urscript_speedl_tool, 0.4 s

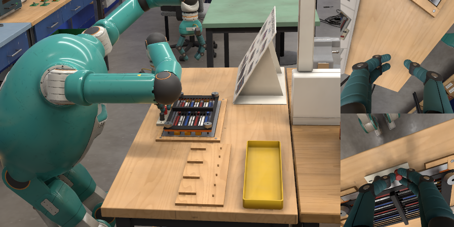R -65 742 1837, 5 100 6, 41 -7 91, 3, tips 0 -11 145, 12 9 146, -12 11 146. L 45 653 2127, -1 100 0, -96 -1 -28, 28, tips 0 23 145, 12 -22 146, -12 -23 147. Base. Camera 779, -2 39 92, 100 6 0

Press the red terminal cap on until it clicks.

speedl(in_tool([0.002, 0.000, 0.010, 0.02, 0.00, 0.00]), a=5) # right
rq_move(255) # right
set_thumb([0.000, 0.000, 0.000]) # right
set_index([0.000, 0.000, 0.000]) # right
set_middle([0.000, 0.000, 0.000]) # right
speedl(in_tool([0.000, 0.000, 0.000, 0.00, 0.00, 0.00]), a=5) # left
rq_move(199) # left
set_thumb([0.000, 0.000, 0.000]) # left
set_index([0.000, 0.000, 0.000]) # left
set_middle([0.000, 0.000, 0.000]) # left
set_base([0.000, 0.000, 0.000])
